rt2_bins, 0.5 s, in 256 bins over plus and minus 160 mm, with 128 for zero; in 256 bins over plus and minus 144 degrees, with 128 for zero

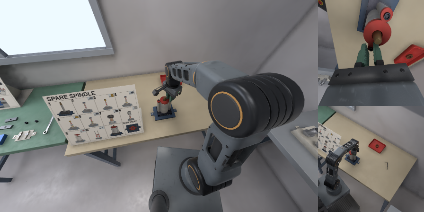R 424 141 156, 0 0 -100, 69 72 -1, 15. Base. Head 5 54. Camera 13 173 633, 58 5 -81, 9 -100 0

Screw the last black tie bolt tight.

0 128 129 128 129 128 181 215 128 128 128 128 128
